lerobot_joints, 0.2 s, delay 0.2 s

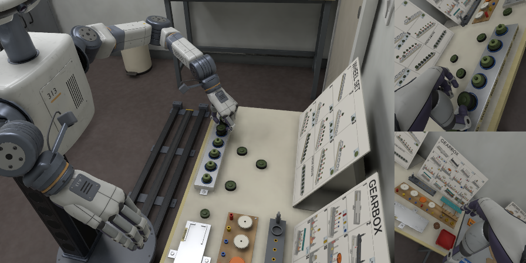R joints 3 112 17 120 98 -65 37, 460 -362 336, 0 0 -100, 100 0 0, 96, tips 15 -12 123, 21 106 124, 4 106 125, -13 107 122, -28 104 102. L joints 52 65 -64 113 65 -52 12, 517 241 52, 0 0 -100, -82 58 0, 25, tips 16 -19 106, 16 -75 107, 6 -44 71, -10 -40 62, -22 -40 55. Torso joints 657. Base. Camera 747 -654 872, -26 70 -67, 96 26 -9
{"right_j1.pos": 3.5, "right_j2.pos": 112.0, "right_j3.pos": 16.5, "right_j4.pos": 119.5, "right_j5.pos": 97.6, "right_j6.pos": -64.9, "right_j7.pos": 37.3, "right_grip.pos": 100, "right_thumb_x.pos": 14.9, "right_thumb_y.pos": -12.0, "right_thumb_z.pos": 123.1, "right_index_x.pos": 21.1, "right_index_y.pos": 105.6, "right_index_z.pos": 124.2, "right_middle_x.pos": 3.9, "right_middle_y.pos": 106.3, "right_middle_z.pos": 125.3, "right_ring_x.pos": -12.5, "right_ring_y.pos": 106.7, "right_ring_z.pos": 121.6, "right_little_x.pos": -28.1, "right_little_y.pos": 104.3, "right_little_z.pos": 102.2, "left_j1.pos": 51.8, "left_j2.pos": 64.9, "left_j3.pos": -63.6, "left_j4.pos": 113.2, "left_j5.pos": 65.1, "left_j6.pos": -51.6, "left_j7.pos": 12.5, "left_grip.pos": 26, "left_thumb_x.pos": 16.1, "left_thumb_y.pos": -19.1, "left_thumb_z.pos": 105.8, "left_index_x.pos": 16.5, "left_index_y.pos": -74.8, "left_index_z.pos": 107.3, "left_middle_x.pos": 6.5, "left_middle_y.pos": -44.1, "left_middle_z.pos": 70.6, "left_ring_x.pos": -9.9, "left_ring_y.pos": -40.4, "left_ring_z.pos": 61.7, "left_little_x.pos": -21.9, "left_little_y.pos": -39.8, "left_little_z.pos": 55.4, "t1.pos": 656.9, "forward.pos": 0.0, "left.pos": 0.0, "turn_left.pos": 0.0}

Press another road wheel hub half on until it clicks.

{"right_j1.pos": 3.6, "right_j2.pos": 112.0, "right_j3.pos": 16.6, "right_j4.pos": 119.5, "right_j5.pos": 97.7, "right_j6.pos": -65.1, "right_j7.pos": 37.3, "right_grip.pos": 100, "right_thumb_x.pos": 14.9, "right_thumb_y.pos": -12.0, "right_thumb_z.pos": 123.1, "right_index_x.pos": 21.1, "right_index_y.pos": 105.6, "right_index_z.pos": 124.3, "right_middle_x.pos": 3.9, "right_middle_y.pos": 106.3, "right_middle_z.pos": 125.3, "right_ring_x.pos": -12.6, "right_ring_y.pos": 106.7, "right_ring_z.pos": 121.6, "right_little_x.pos": -28.2, "right_little_y.pos": 104.3, "right_little_z.pos": 102.2, "left_j1.pos": 57.6, "left_j2.pos": 51.8, "left_j3.pos": -66.4, "left_j4.pos": 101.1, "left_j5.pos": 63.3, "left_j6.pos": -54.7, "left_j7.pos": 12.1, "left_grip.pos": 26, "left_thumb_x.pos": 16.1, "left_thumb_y.pos": -19.2, "left_thumb_z.pos": 105.8, "left_index_x.pos": 16.6, "left_index_y.pos": -74.7, "left_index_z.pos": 107.3, "left_middle_x.pos": 6.5, "left_middle_y.pos": -43.3, "left_middle_z.pos": 73.8, "left_ring_x.pos": -9.9, "left_ring_y.pos": -40.3, "left_ring_z.pos": 64.7, "left_little_x.pos": -20.9, "left_little_y.pos": -39.5, "left_little_z.pos": 58.0, "t1.pos": 655.7, "forward.pos": 0.0, "left.pos": -0.1, "turn_left.pos": 0.0}
